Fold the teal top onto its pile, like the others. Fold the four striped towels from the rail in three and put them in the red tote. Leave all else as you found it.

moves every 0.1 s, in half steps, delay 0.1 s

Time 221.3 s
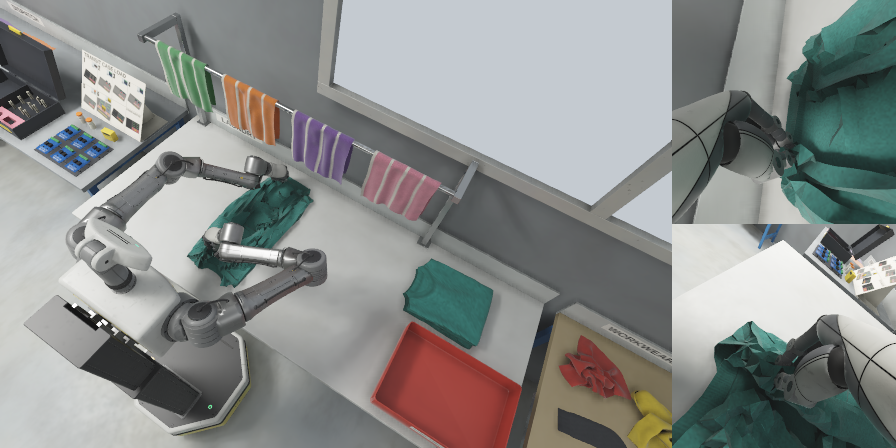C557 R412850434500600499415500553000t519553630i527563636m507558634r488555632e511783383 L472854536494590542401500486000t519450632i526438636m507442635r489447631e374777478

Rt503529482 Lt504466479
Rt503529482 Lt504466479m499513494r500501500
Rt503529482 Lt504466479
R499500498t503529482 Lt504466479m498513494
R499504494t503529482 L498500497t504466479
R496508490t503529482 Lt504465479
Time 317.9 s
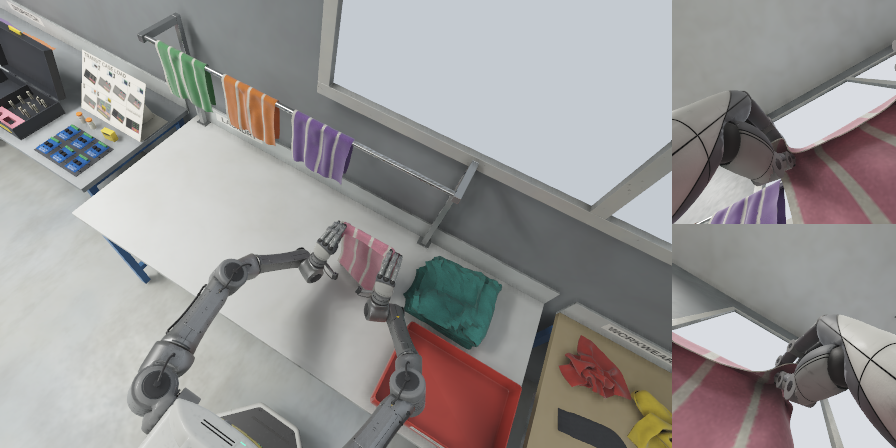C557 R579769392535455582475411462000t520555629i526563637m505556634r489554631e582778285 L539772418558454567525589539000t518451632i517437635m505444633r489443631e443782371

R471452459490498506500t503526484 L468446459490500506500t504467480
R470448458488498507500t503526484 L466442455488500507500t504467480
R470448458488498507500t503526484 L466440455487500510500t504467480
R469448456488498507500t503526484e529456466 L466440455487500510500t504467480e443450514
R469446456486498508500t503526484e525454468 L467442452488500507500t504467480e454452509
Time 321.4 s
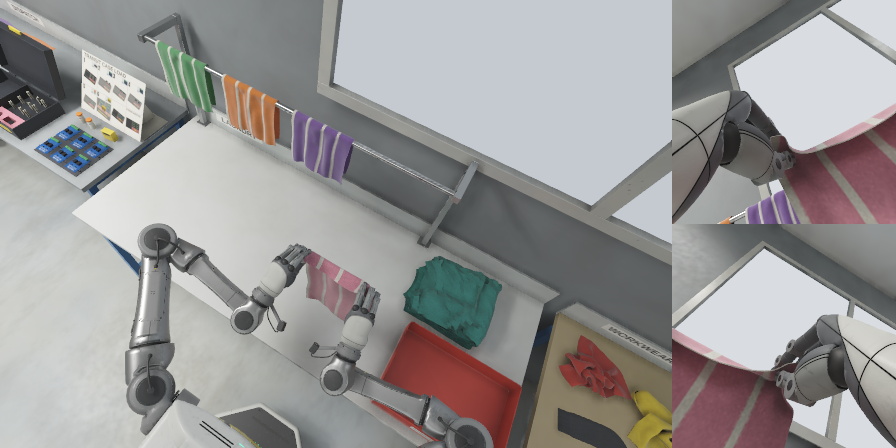C557 R547730342539521590511402518000t520557629i527563637m505556633r489554631e602738252 L506730368562521575489598482000t519450632i518437635m505444633r489443631e400740377

R499498498t502525484 Lt504468480
Rt502525484 Lt504468480
Rt502525484 Lt504468481
Rt502525484 Lt504468481
Rt502525484 Lt504468481
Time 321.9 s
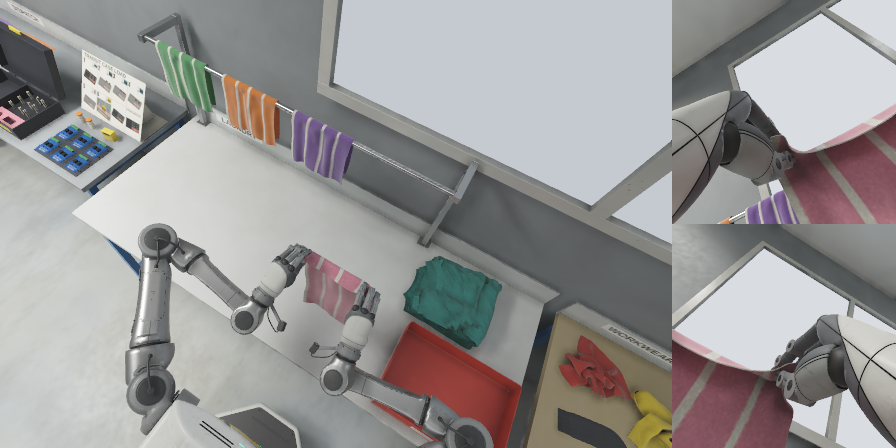C557 R547730342539521590511402518000t520557629i527563637m505556633r489554631e602738252 L506730368562521575489598482000t519450632i518437635m505444633r489443631e400740377

Rt502525484 Lt504468480
Rt502525484 Lt504468480
Rt502525484 Lt504468481
Rt502525484 Lt504468481
Rt502525484 Lt504468481
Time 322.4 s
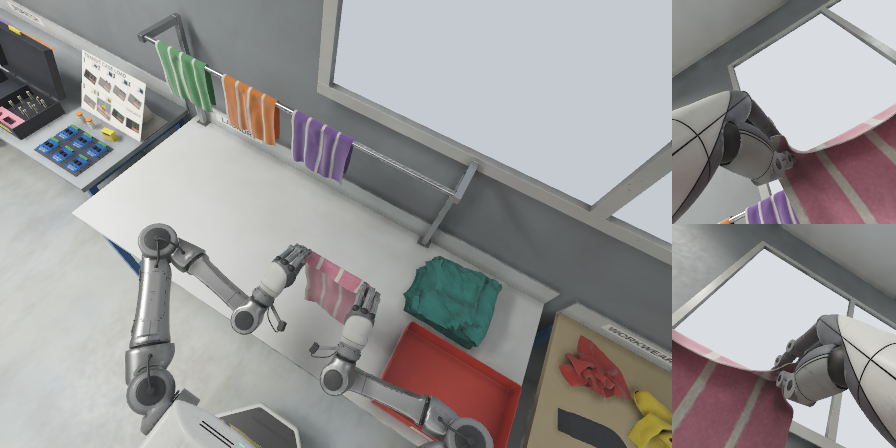C557 R547730342539521590511402518000t520557629i527563637m505556633r489554631e602738252 L506730368562521575489598482000t519450632i518437635m505444633r489443631e400740377

Rt502525484 Lt504468480
Rt502525484 Lt504468480
Rt502525484 Lt504468481
Rt502525484 Lt504468481
Rt502525484 Lt504468481
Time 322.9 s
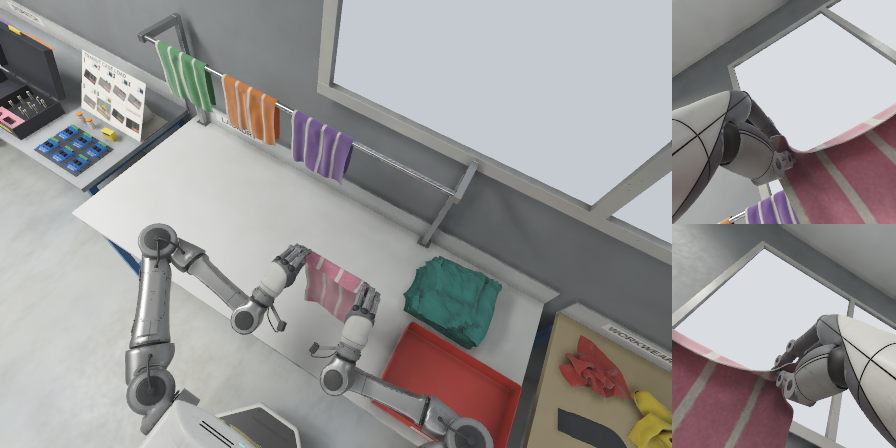C557 R547730342539521590511402518000t520557629i527563637m505556633r489554631e602738252 L506730368562521575489598482000t519450632i518437635m505444633r489443631e400740377

Rt502525484 Lt504468480
Rt502525484 Lt504468480
Rt502525484 Lt504468481
Rt502525484 Lt504468481
Rt502525484 Lt504468481
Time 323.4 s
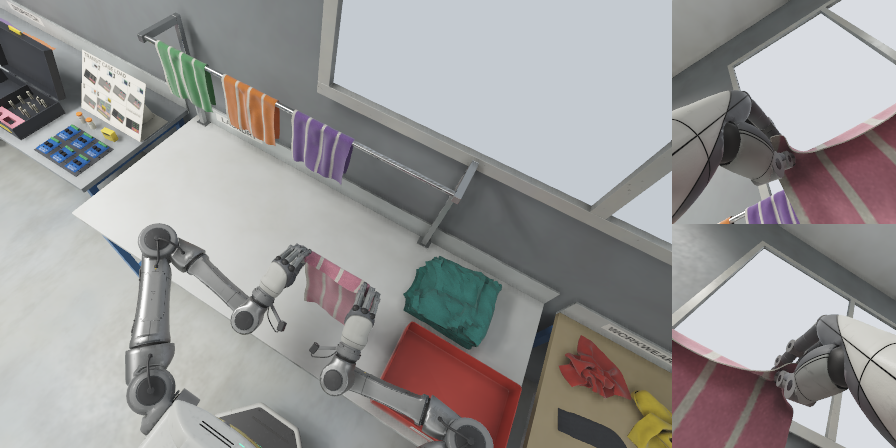C557 R547730342539521590511402518000t520557629i527563637m505556633r489554631e602738252 L506730368562521575489598482000t519450632i518437635m505444633r489443631e400740377

Rt502525484 Lt504468480
Rt502525484 Lt504468480
Rt502525484 Lt504468481
Rt502525484 Lt504468481
Rt502525484 Lt504468481
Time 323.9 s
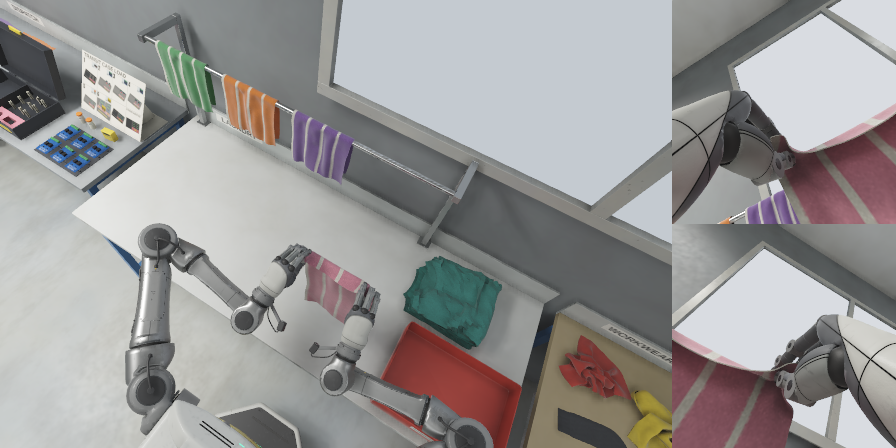C557 R547730342539521590511402518000t520557629i527563637m505556633r489554631e602738252 L506730368562521575489598482000t519450632i518437635m505444633r489443631e400740377

Rt502525484 Lt504468480
Rt502525484 Lt504468480
Rt502525484 Lt504468481
Rt502525484 Lt504468481
Rt502525484 Lt504468481
Rt502525484 Lt504468480
R499506498t502525484 L498506497t504468480
R499526498t502525484e502512503 L498526497t504468481
R499546498498500501500t502525484 L499548498t504468481
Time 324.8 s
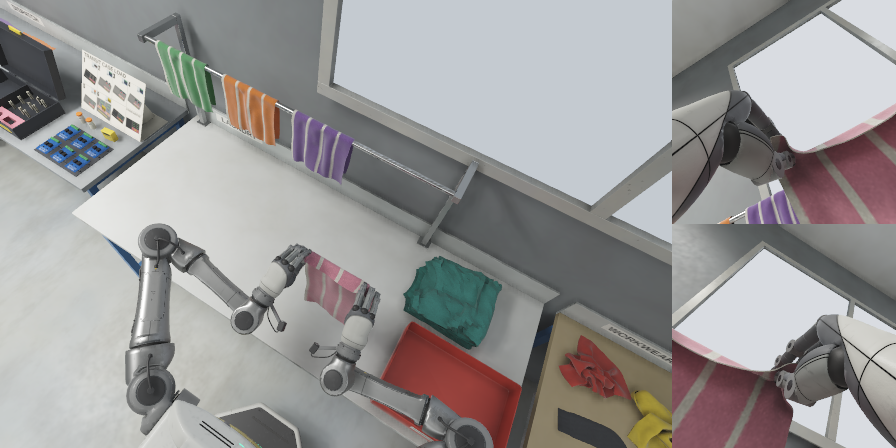C557 R547730342539521590511402518000t520557629i527563637m505556633r489554631e602738252 L505730368562521575489598482000t519450632i518437635m505444633r489443631e400740377

R499560498t502525484 L500562500498500501500t504468481e506538506
R500568500t502525484 L500568500t504468480e508542505
R500574500498502501500t502525484 L499572498498500501500t504468480e506546506
R499574498497502502500t502525484 L499572498498500501500t504468480e507552503
R499570498497500502500t502525484 L499572498497500502500t504468481e507550503
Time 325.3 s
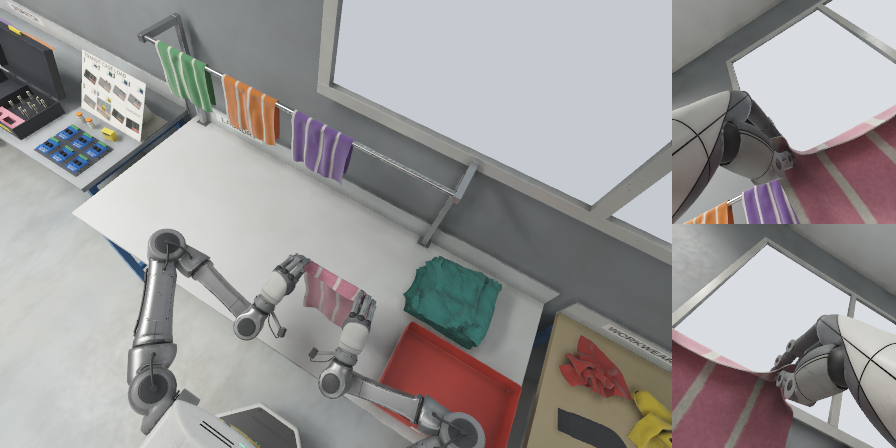C557 R547746343539522590511402519000t520557629i527563637m505556633r489554631e603748255 L505746368562522575489598481000t519450632i518437635m505444633r489443631e402751378

R502566503495500503500t502525484 L500568504495500503500t504468481e504542500
R509560515493500504500t502525484 L509560515493500504500t504468481e502532499
R517558527490500506500t502525484 L517558527490500506500t504468480e497522499
R524556539488500507500t502525484 L524554539488500507500t504468480e497516499
R528552546486500508500t502525484 L528552546486500508500t504468481e497514499
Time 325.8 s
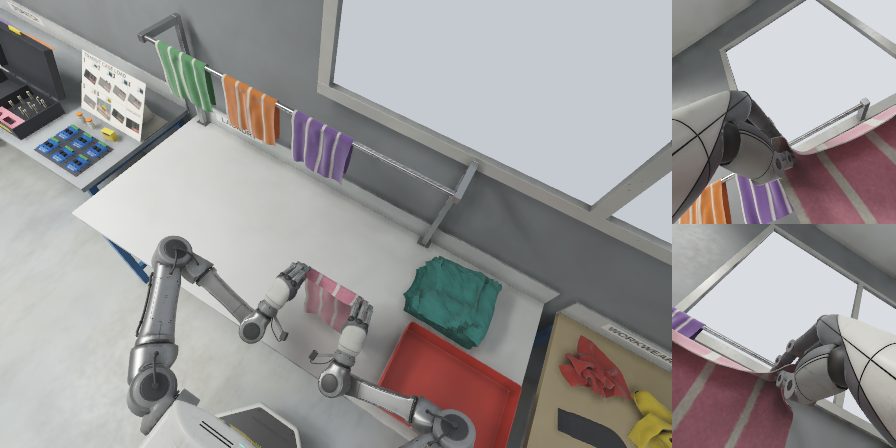C557 R549764346538528588515404524000t520557629i527563637m505556633r489554631e602758256 L508765372562527574486596476000t519450632i518437635m505444633r489443631e403761378

R530554550485500509500t502525485 L529556548485500509500t504468481e500512500
R530556550485500509500t502525485 L530556550485500509500t504468481e503508501
R533558550485500509500t502525485 L531556551485500509500t504468481e507508500
R534556552485500509500t502525484 L532556553485500509500t504468481e507512500
R533556555485500509500t502525484r500499500 L533556555485500509500t504468481e510510501
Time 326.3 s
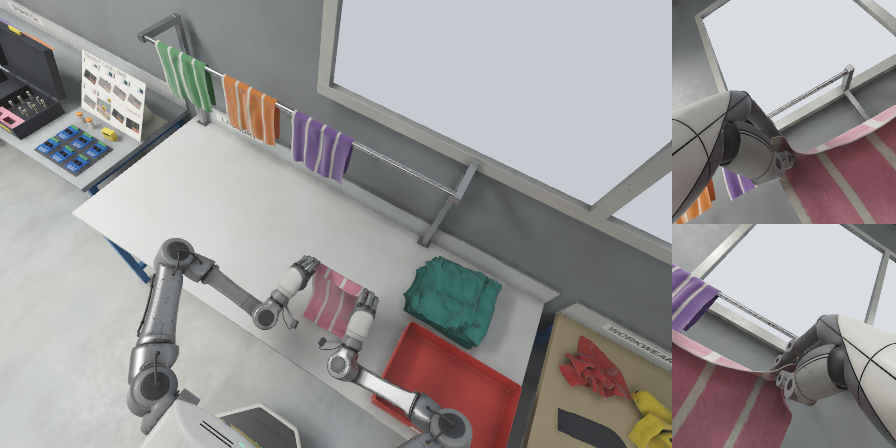C557 R558780360535542584522409536000t520557629i527563637m505556633r489554631e602762257 L516780385559542570478591464000t519450632i517437635m505444633r489443631e404764378

R534556557483500510500t502524484 L532556558485500509500t504468481e514510501
R534556557483500510500t502524484 L532556558485500509500t504468481e519510500
R533554555483500510500t502524484 L533556555483500510500t504468481e522508501
R535556554483500510500t502524485 L533556555481502511500t504468481e526506501
R534556557481500511500t502524485m500491496 L535556558481502511500t504468480e531508500
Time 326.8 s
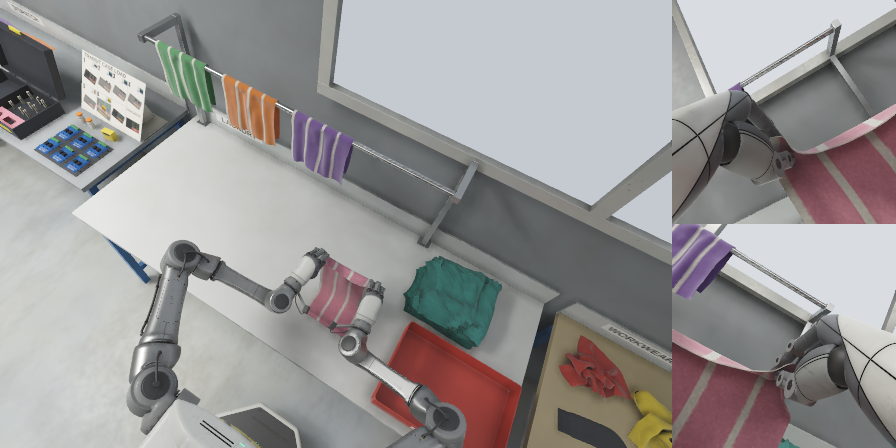C557 R567797375531557576530418549000t520557629i527563637m505556633r489553631e600764261 L525797400554556563471583452000t519450632i517437635m505444633r489443631e408767378

R536560560479500512500t502524485 L536558560479500512500t504468480i504524489e535506500
R538560563478500513500t502524485 L537562562478500513500t504468481e541512499
R538560563478500513500t502524484 L538562563478500513500t504468481e543512497
R537558562478500513500t502524484 L537560562478500513500t504469480e549510496
R535556558479500512500t502524485 L536556560478500513500t504469481e555510495
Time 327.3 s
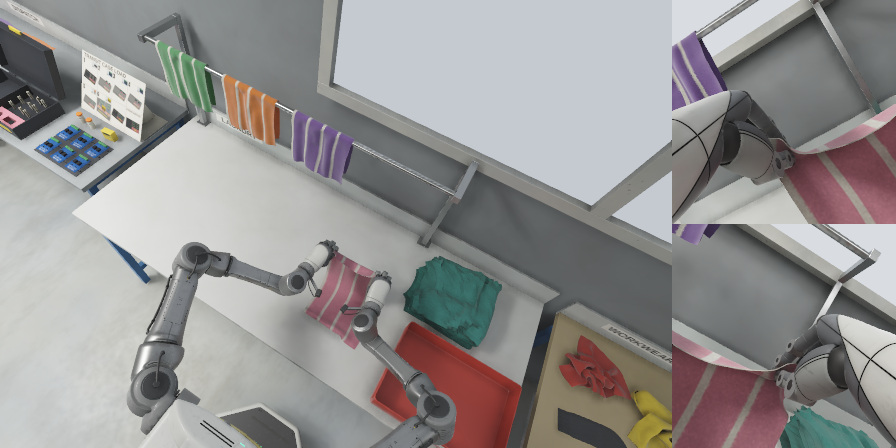C557 R577815391524573564539432563000t520557629i527563637m505555633r489553631e596767269 L535815417547573550462568437000t519449631i519436635m505443633r489443631e417770378

R533550555481500511500t502524485 L533550555481500511500t504469481e556512492
R530546550481500511500t502524485 L529546548483500510500t504469481e558512491
R526538543483500510500t502524485 L526538543485500509500t504469481e555510490
R520530533488500507500t502524485 L521530534488500507500t504469481e548510490
R513520522491500505500t502524485 L515518521491500505500t504469481
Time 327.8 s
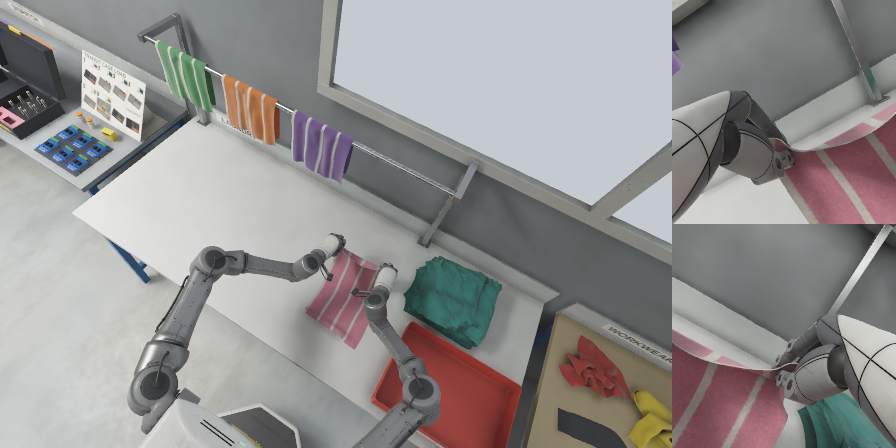C557 R586830405515585550545449574000t520557629i527563637m505555633r489553631e588770280 L543830431538585536455551427000t519449631i519436635m505443633r489443631e430772376

R506506510t502524485 L507506508t504469481
Rt502524485 L500498500t504469481
Rt502524485 Lt504469481
Rt502524485 Lt504469481
Rt502524485 Lt504469481
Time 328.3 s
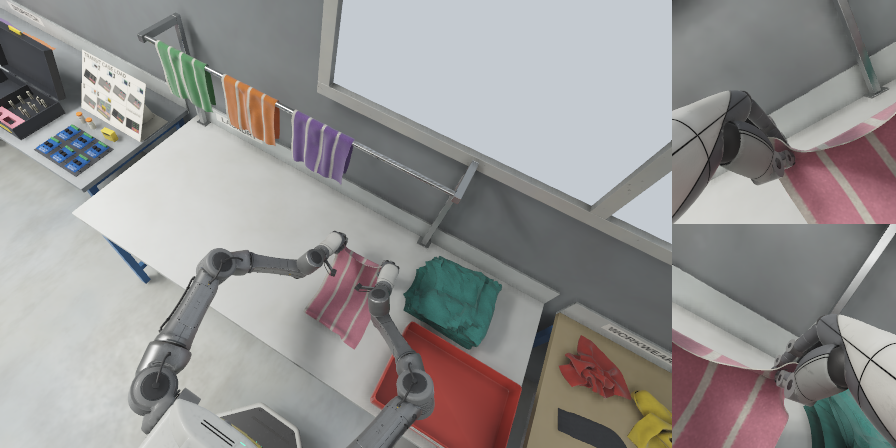C557 R587833408512588547546453575000t520557629i527563637m505555633r489553631e585771283 L545833434536587533454547425000t519449631i519436635m505443633r489443631e434772375

Rt502524485 Lt504469481
R499500498t502524485 L500500500t504469481
Rt502524485 Lt504469481
R499498498t502524485 Lt504469481
Rt502524485 Lt504469481
Rt502524485 Lt504469481
R499498498t502524485 Lt504469481
R500510500t502524485 L500510500t504469481
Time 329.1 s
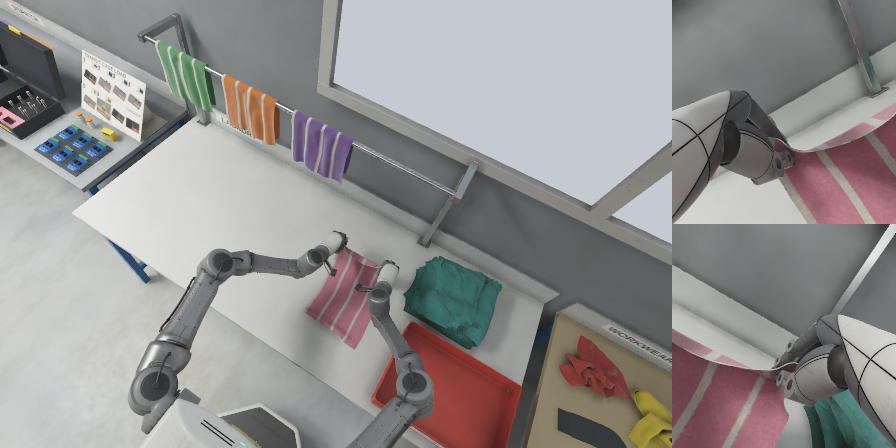C557 R588833408513588547546453575000t520557629i527563637m505555633r489553631e585771283 L546833434536587533454547425000t519449631i519436635m505443633r489443631e434773375

R504526502t502524485 L504526502t504469481
R507538503t502524485 L507538503498500501500t504469481
R508540502t502524485e479540508 L507538503t504469481
R501534495503500501500t502524485e484536505 L503534493t504469481
R496528486504500500500t502524485e492532495 L498528485503500498500t504469481
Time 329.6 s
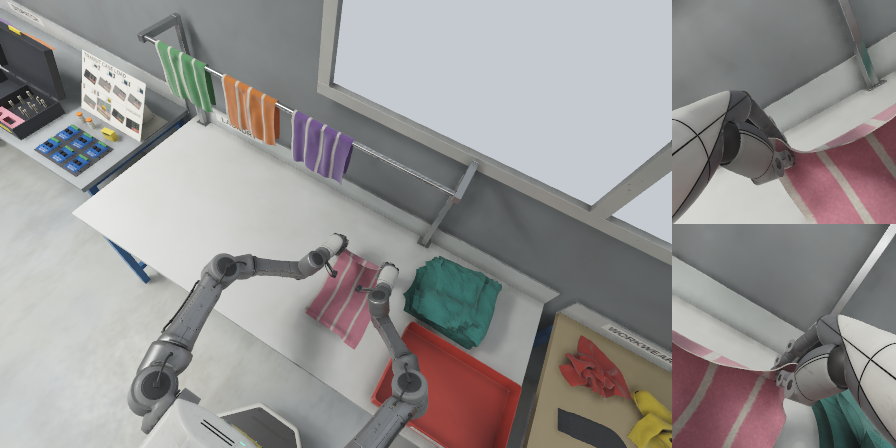C557 R589841409513588546546453575000t520557629i527563637m505555633r489553631e583777284 L547841435536588532454546424000t519449631i519436635m505443633r489443631e437779373

R492522475505500497500t502524485 L491524473505500497500t504469481
R488522468505500497500t502524485 L488520468507500496500t504469481
R485520464507500496500t502524485 L484520465507500496500t504469481
R483520461507500496500t502524485 L484520463507500496500t504469481e485524495
R482518459507500496500t502524485 L483520461507500496500t504469481e485522495
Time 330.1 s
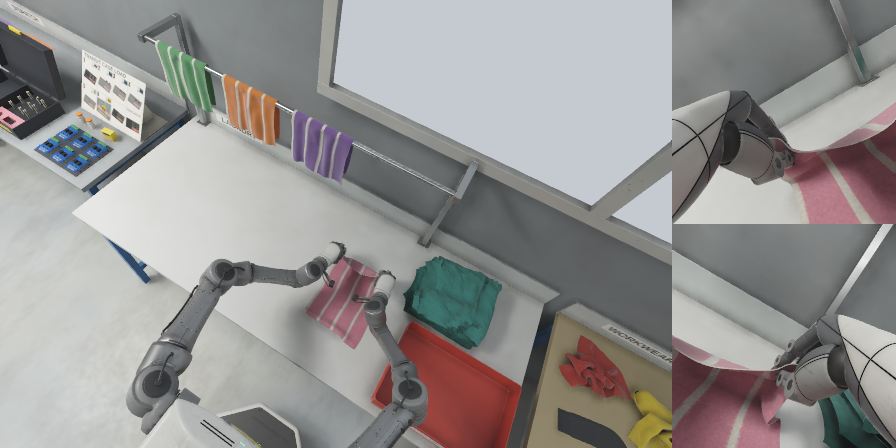C557 R587847404514585551545449573000t520557629i527563637m505555633r489553631e585784279 L545847429538585536455551427000t519449631i519436635m505443633r489443631e434786372

R482518459509500495500t502524485 L481518460509500495500t504469481e482526494
R480518459509500495500t502524485 L479516457509500495500t504469481e481530493
R480516459509500495500t502524485 L480514456509500495500t504469481e481528493
R482512462509500495500t502524485 L483514461509500495500t504469481e486526492
R485512467507500496500t502524485 L486512469507500496500t504469481e491522494
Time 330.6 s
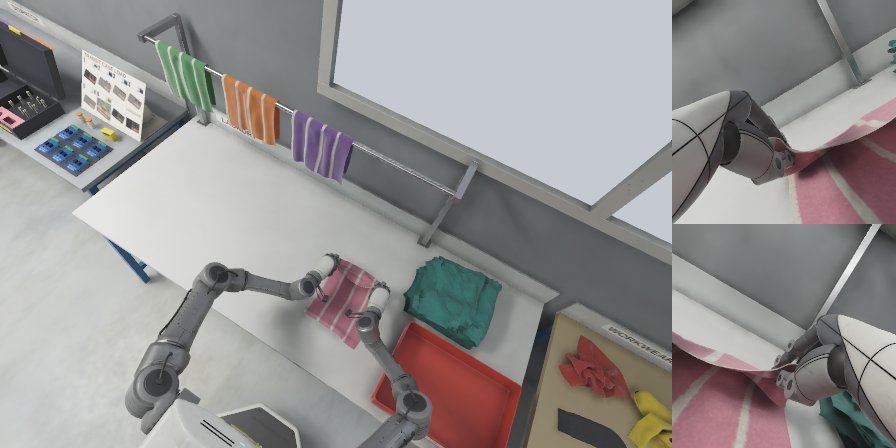C557 R582852393519580557543441569000t520557629i527563637m505555633r489553631e588790271 L541852419542581542458558430000t519449631i519436635m505443633r489443631e428792371

R491506482t502524485 L491506482t504469481e497512495
Rt502524484 Lt504469481
R499498498t502524484 Lt504469481
Rt502524485 Lt504469481
Rt502524485 Lt504469481
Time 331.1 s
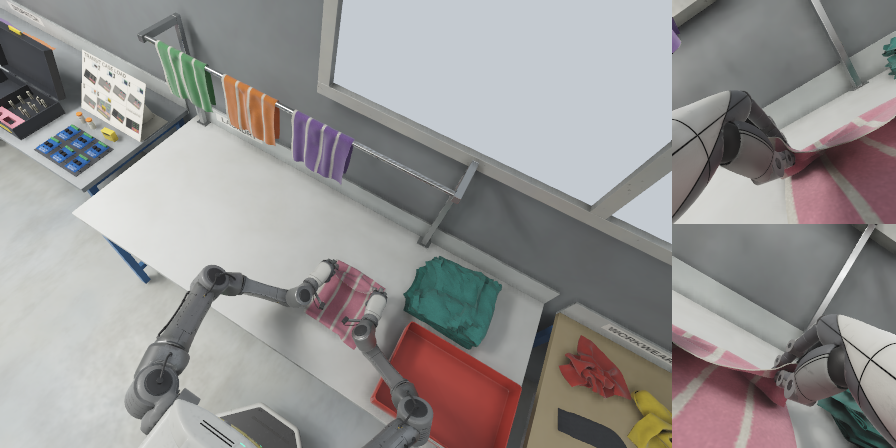C557 R581854389520578559542439567000t520557629i527563637m505555633r489553631e589793268 L539854415543579544459561432000t519449631i519436635m505443633r489443631e426794370

Rt502524485 Lt504469481
Rt502524485 Lt504469481
Rt502524484 L497496499t504469481
R499496498t502524484 Lt504469481
Rt502524485 L499496498t504469481
Rt502524485 Lt504469481
Rt502524485 Lt504469481
Rt502524485 Lt504469481
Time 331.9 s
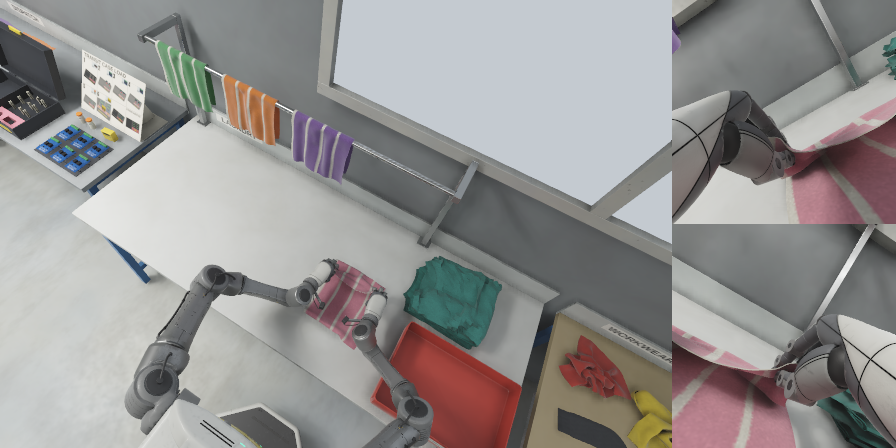C557 R581854389520578559542439567000t520557629i527563637m505555633r489553631e589793268 L539854415543579544459561432000t519449631i519436635m505443633r489443631e426794370

R496498493502500499500t502524484 L496498493502500499500t504469481
R489502481503500498500t502524484 L489500481505502497500t504469481
R482504471505500497500t502524485e502512487 L482504471507502496500t504469481
R478504464509500495500t502524485e502512485 L478504464507500496500t504469481
R478506464507498496500t502524485 L478504464507500496500t504469481
R481506469505498497500t502524484 L482506471507500496500t504469481
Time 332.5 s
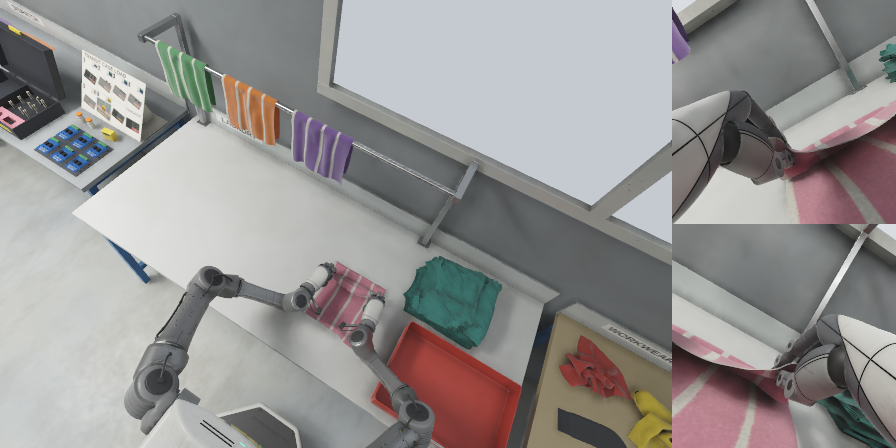C557 R578854384522575562540435565000t520557629i527563637m505555633r489553631e590794265 L536854410545576547460565435000t519449631i519436635m505443633r489443631e422797370

R487502478504500500500t502523486i493473488r500501500 L488504479t503471483
R492500486t500510494i495481492m501497498r500504500 L492502486t501483492i503517494m500503499r500498500
R496502493500500500500t498492503i497492497m501503501r500507500 L496498493t499503500i504508498m501496501r500494500e504496502
R498502497t496480506i497502499m501509502r500509500 L500498496t497514503i504499500m501492502r500491500
R500502496i497498499m501507502r500506500 Li503501500m501494502r500495500
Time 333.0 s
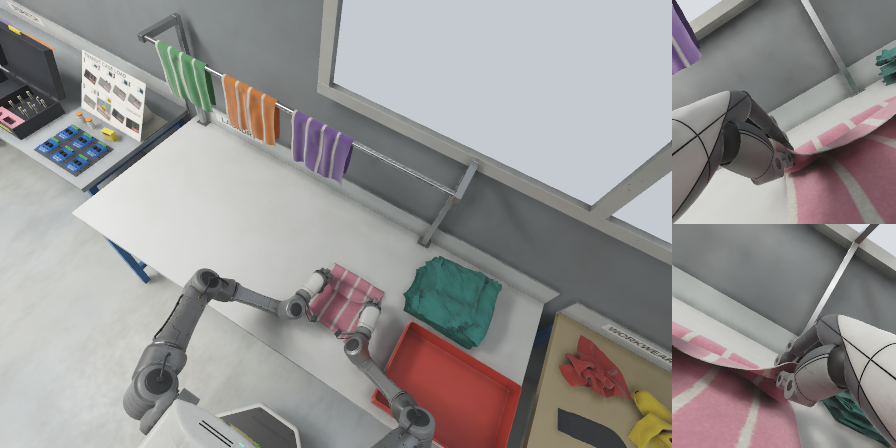C557 R574855380522573564539433563000t520556629i527563637m506555633r489556631e591797262 L533855405547573549461567437000t519450631i522436635m505442634r489441631e420799369

R499502494t495475506i497500498m501512502r500506500 L498498497t497516502i503495500m501493501r500495500
Rt497484502i499504499m500510501r500507500 Lt499508500i501495500m500495500r500495500
Rt499494500i500506500m500506500 Lt499504500m500496500
Rt500500499m500502500
Ri501501500 Lt500499500
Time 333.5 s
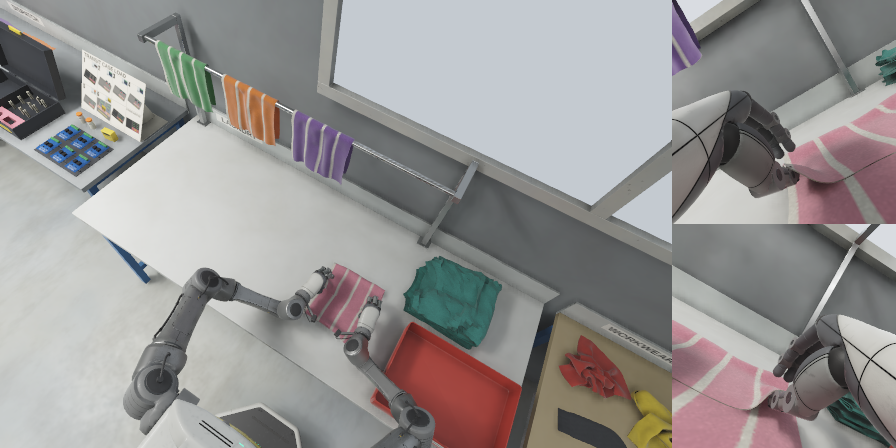C557 R574855379522573564539433563022t515530635i524567635m507569636r489567631e591797262 L532855405547573549461567437019t516468634i525433635m506432635r489432631e420798369

Rt500500499i501502500m500501500r500503500 Lt500502500i500496500m500497500r500497500
R500500496t500498500i500503500m500503500r500504500 L501498497
Ri500503500r500503500 L500496496
R499500494t499495500i500505500m500505500r500504500 L499496494t499504500i500496500m500496500r500496500
R496498489t500497500i500503500m500502500r500502500 L497496490i500498500m500497500r500497500
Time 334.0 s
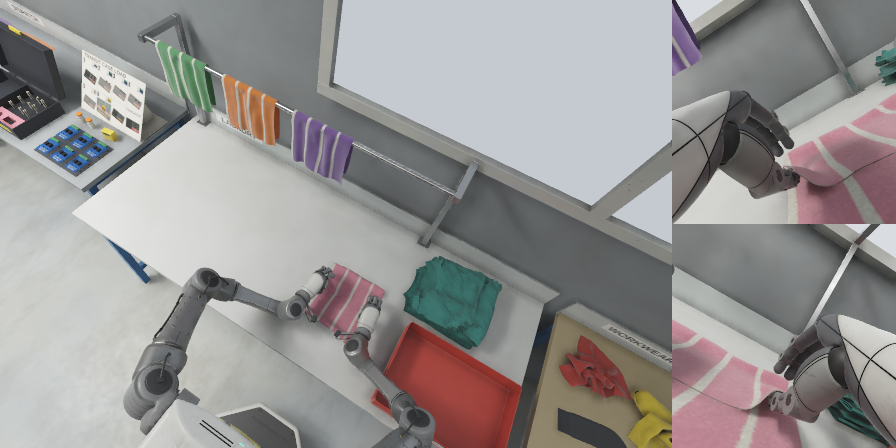C557 R574855379522573564539433563025t515530634i525571635m507572635r489572631e591797261 L532855404547573549461567437025t515470634i525428635m506429635r489428631e420798369

R490494480t499496500i500504500m500503500r500504500 L490494480t499504500i500497500m500496500r500496500
R485490472t500498500i500502500r500502500e508494490 L484488470t500502500m500498500r500498500
R479482461t500497500i500503500m500503500r500503500e511490487 L477482462t500502500i500497500m500498500r500498500
R476476461e511490484 L476478461t500502500m500498500r500498500
R480476467t500498500i500502500m500502500r500502500e511490487 L480476467t500502500i500498500m500498500
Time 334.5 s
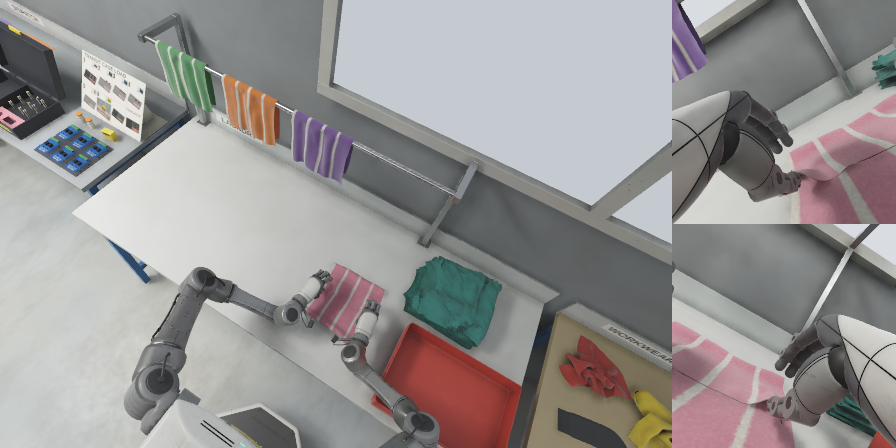C557 R571852372522573564539433563035t514525634i525576635m507576635r489577631e593796258 L529852398547573549461567437034t515474634i525424635m506424635r488423631e416798370

R488474479t500498500i500502500m500502500r500502500 L489474478t500503500i500498500m500498500r500498500
R497466495495500503500 L499466494495500503500
R507460508488500507500t500498500i500502500m500502500r500502500 L507460508488500507500t500502500i500498500m500498500r500498500e503460517
R513454518483500510500t500498500 L515454517483500510500e510446520
R516454523479500512500t500498500i500502500m500502500r500502500 L518454522479500512500t500502500i500498500m500498500r500498500e512440521
